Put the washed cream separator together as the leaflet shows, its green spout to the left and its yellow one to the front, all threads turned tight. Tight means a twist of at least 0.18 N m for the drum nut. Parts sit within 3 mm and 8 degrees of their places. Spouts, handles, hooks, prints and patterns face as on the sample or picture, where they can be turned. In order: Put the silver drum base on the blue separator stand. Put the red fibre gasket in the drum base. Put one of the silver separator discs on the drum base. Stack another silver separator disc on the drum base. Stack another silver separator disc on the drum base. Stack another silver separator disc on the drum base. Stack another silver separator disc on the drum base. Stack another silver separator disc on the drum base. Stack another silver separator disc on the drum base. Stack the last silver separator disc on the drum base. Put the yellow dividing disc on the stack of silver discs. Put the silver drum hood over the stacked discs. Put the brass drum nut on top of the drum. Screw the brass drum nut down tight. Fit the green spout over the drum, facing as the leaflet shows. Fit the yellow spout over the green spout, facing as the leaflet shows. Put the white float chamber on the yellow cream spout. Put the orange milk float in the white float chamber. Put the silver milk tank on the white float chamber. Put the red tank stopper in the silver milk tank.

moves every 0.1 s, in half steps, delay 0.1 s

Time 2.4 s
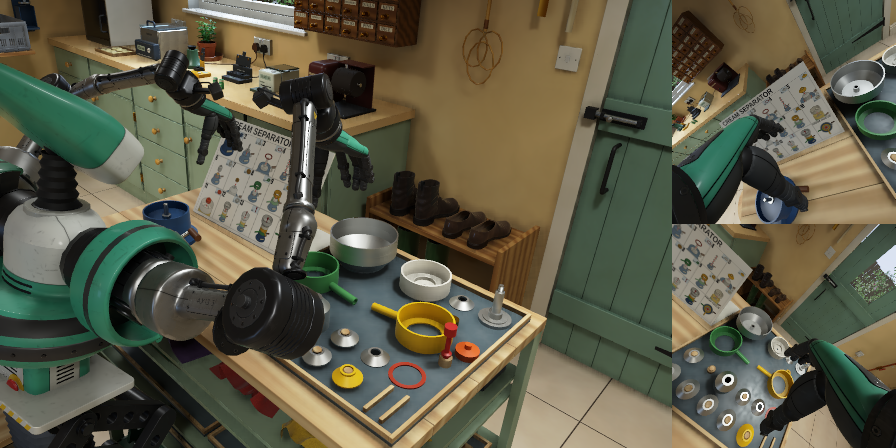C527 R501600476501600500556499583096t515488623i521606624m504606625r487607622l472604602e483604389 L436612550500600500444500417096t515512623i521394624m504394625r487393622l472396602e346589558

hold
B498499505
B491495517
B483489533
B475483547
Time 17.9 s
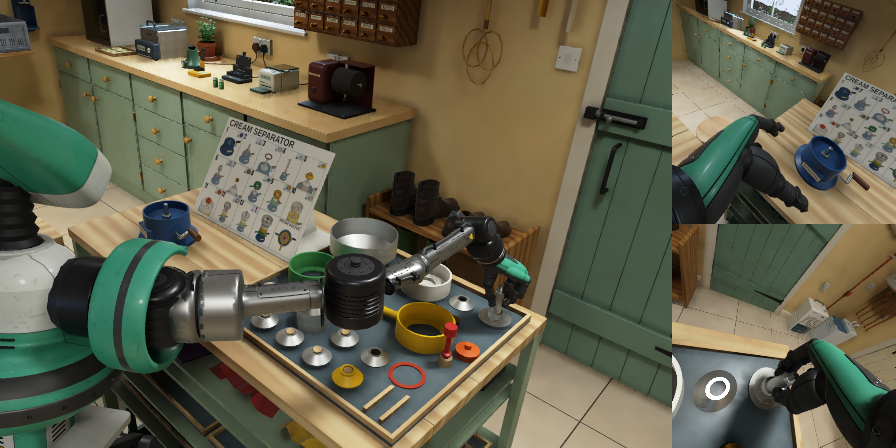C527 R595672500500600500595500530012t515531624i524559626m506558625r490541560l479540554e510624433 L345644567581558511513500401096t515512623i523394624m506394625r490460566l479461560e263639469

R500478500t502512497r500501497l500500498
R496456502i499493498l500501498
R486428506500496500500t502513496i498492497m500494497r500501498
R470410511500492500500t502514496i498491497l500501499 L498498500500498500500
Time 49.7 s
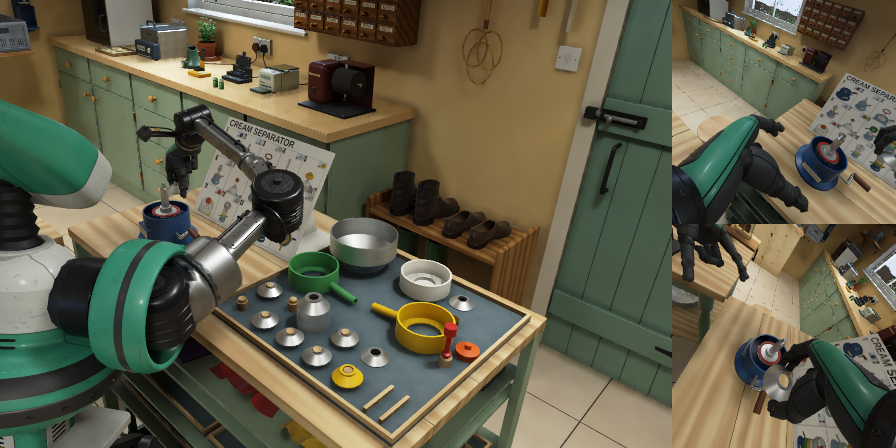C527 R408639567500600499455501589053t515513624i523580626m506580625r490541561l479540555e473609483 L345644567581558511514500401096t515512623i523394624m506394625r490460566l479461560e263640469

R444502574502526500500
R454518563502520498500
R473530541502514498500
R487530518502508498500
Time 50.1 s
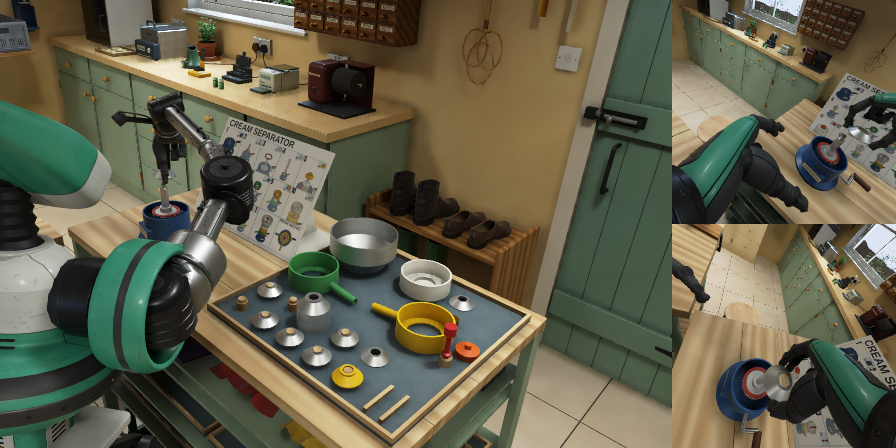C527 R394640584500600499474501597053t515513624i523580626m506580625r490541561l479540555e446608492 L345644567581558511514500401096t515512623i523394624m506394625r490460566l479461560e263640469

R500520506502504500500
hold
R502502500502500500500
hold
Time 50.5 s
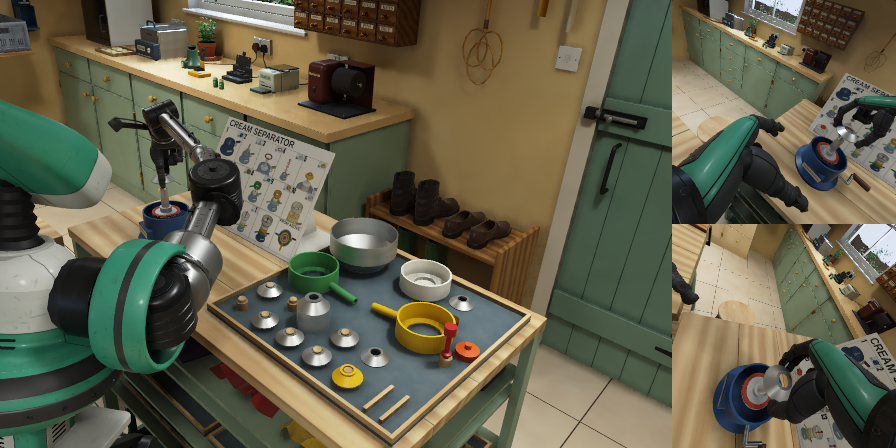C527 R394643585500600500477500597053t515513624i523580626m506580625r490541561l479540555e446610492 L345644567581558511514500401096t515512623i523394624m506394625r490460566l479461560e263640469

hold
hold
hold
R502520500502500500500t502508500i500496500m500496499r500500499l500500499
R502538500504500498500m500495499r500501498l500500498
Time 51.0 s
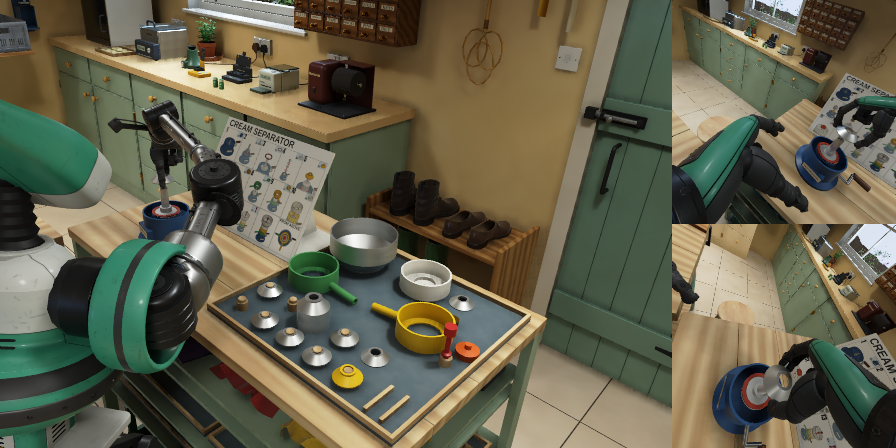C527 R394643585500600500477500597053t515513624i523580626m506580625r490541561l479540555e446610492 L345644567581558511514500401096t515512623i523394624m506394625r490460566l479461560e263640469

R502540500504500500500t501509499i500494499r500500497e516512502
R502530500502500500500t500509499m500495499r499501497l500501498e512506498
R500526498l500501498e506506500
R498526498
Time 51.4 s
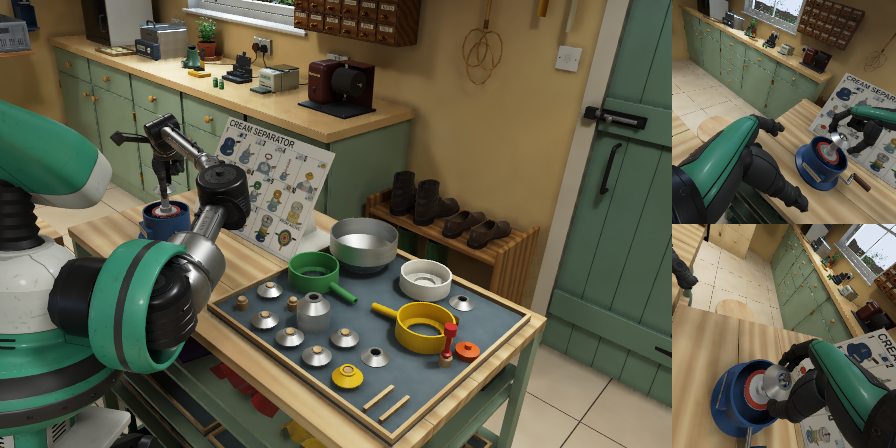C527 R394651585500600503477498597051t516513624i524579625m506579625r490542558l478541553e450612492 L345644567581558511514500401096t515512623i523394624m506394625r490460566l479461560e263640469

R500540500r500501499l500501499
R500552500
R500546500
R500532498t500507500i500496500m500497500
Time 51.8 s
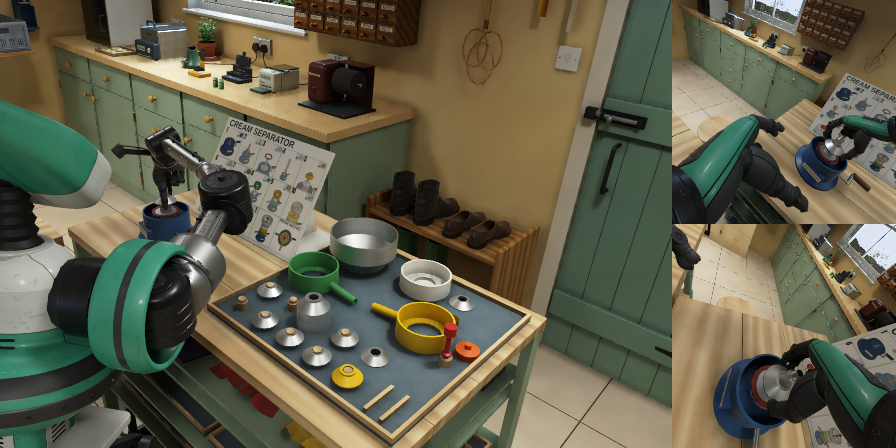C527 R394661585501600502477498597051t515513624i524579625m506579625r490543557l478542551e451617492 L345644567581558511514500401096t515512623i523394624m506394625r490460566l479461560e263640469

R500514498t500502500i500499500m500499500
Rt500499500i500501500m500501500
Rt500499500i500501500
Rt500498500i500502500m500502500
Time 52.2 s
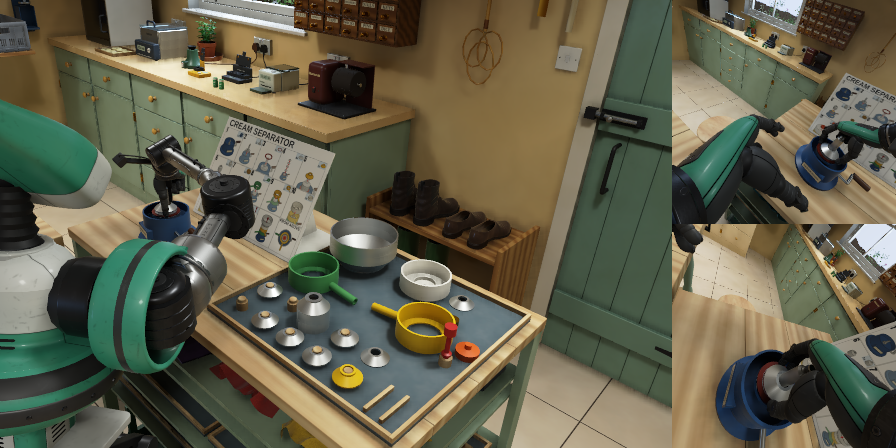C527 R394663585500600503477497597053t515512624i524580625m506579625r490543556l478542551e451618492 L345644567581558511514500401096t515512623i523394624m506394625r490460566l479461560e263640469

Rt500498500i500503500m500503500
Rt500494500i500507500m500507500r500499501l500499501
Rt500493500m500509500r500500503l501498503
Rm500509501r500498506l501498505
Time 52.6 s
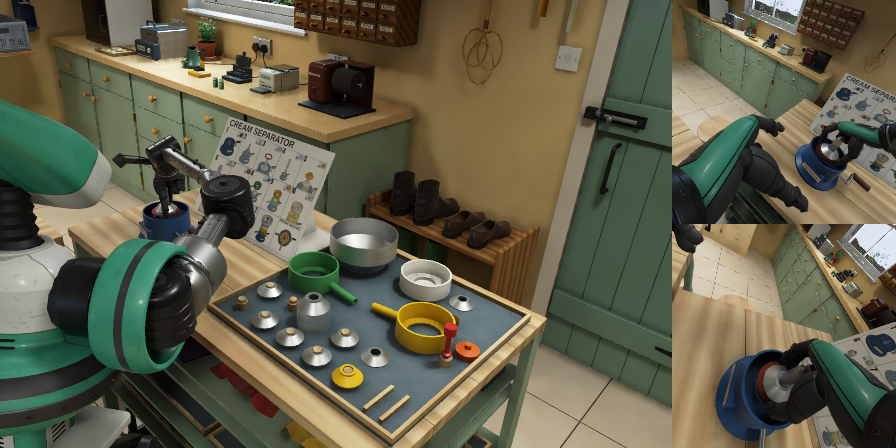C527 R394663585501600503477498597062t515508625i524586625m506584625r490542557l478541552e451618493 L345644567581558511514500401096t515512623i523394624m506394625r490460566l479461560e263640469

Rt500499500m500505501r500499504
Rt500501500m500499500l500500503
Rr500500502l500500502
Rt500501500
Rr500500502l500500502
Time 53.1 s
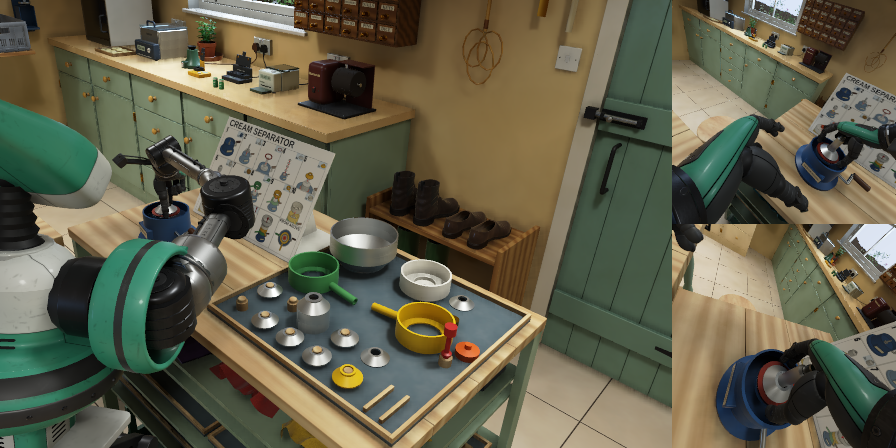C527 R394664585501600502477498597067t515506624i524588625m506588625r490541563l478540558e451618493 L345644567581558511514500401096t515512623i523394624m506394625r490460566l479461560e263640469

Rr500500502
R500496500
R500474500l501499501
R500446500r500499501
R502416500
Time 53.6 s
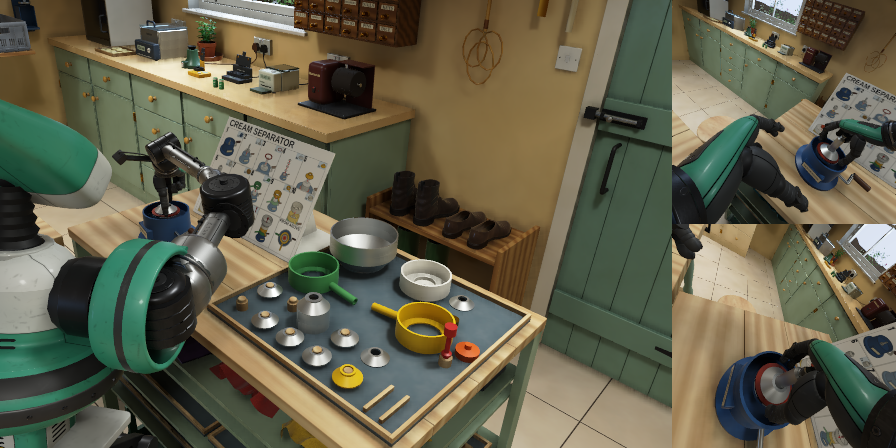C527 R394660585500600503477498597067t515506624i524588625m506588625r490541565l478539560e451617492 L345644567581558511514500401096t515512623i523394624m506394625r490460566l479461560e263640469

R506400496t500502500i499498500m500498500e490450492
R525412477500502500500t500507500i499497500m500497500l500500499e524450485
R547434455500504500500t500502500i500498500m500498500
R570474440498504500500t500508500i500496500m500496500
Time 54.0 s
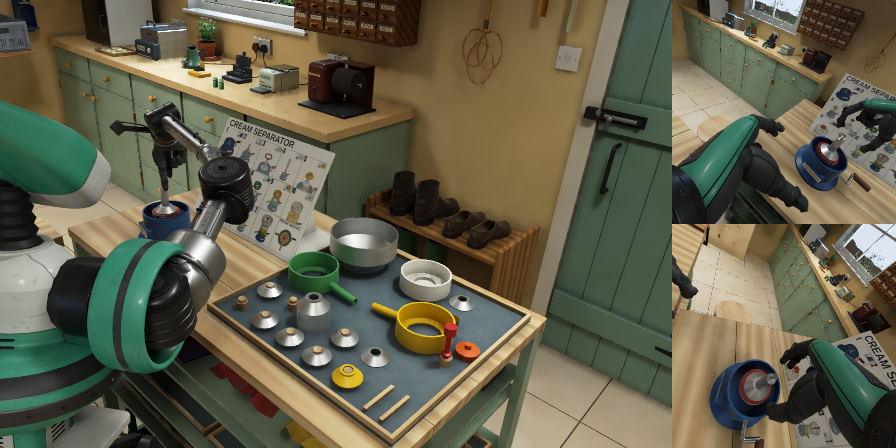C527 R397641582500600503478497597061t515510624i523585625m506586625r490540566l479539559e451608491 L345645567581558511514500401096t515512623i523394624m506394625r490460566l479461560e263640469

R582504433498504500500t500498500i501500500m501500500
R584528429498506500500i500501500m500501500
R580538428498506500500l500500501
R578544430498506500500e590514441
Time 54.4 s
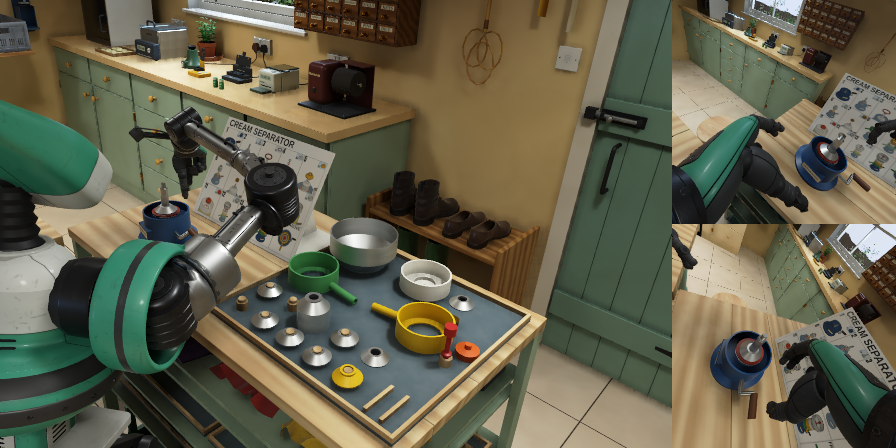C527 R414643568500600503481497598061t515509625i524585625m506585625r490540566l479539559e473607482 L345644567581558511514500401096t515512623i523394624m506394625r490460566l479461560e263640469

R578544430496508500500e582516437
R578544430496508502500e576520432
R578548430496508500500e570522428
R578546430498506500500
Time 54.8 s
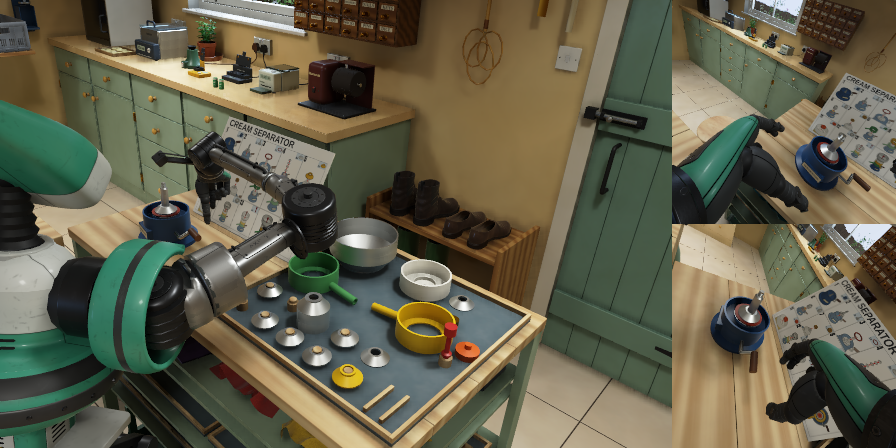C527 R433653551500600502488498599062t515508625i524585625m506586625r490540566l478539560e495612465 L345645567581558511514500401096t515512623i523394624m506394625r490460566l479461560e263640469

R578542430498506500500
R578544430498506500500
R576542432498506500500
R576542432498506500500
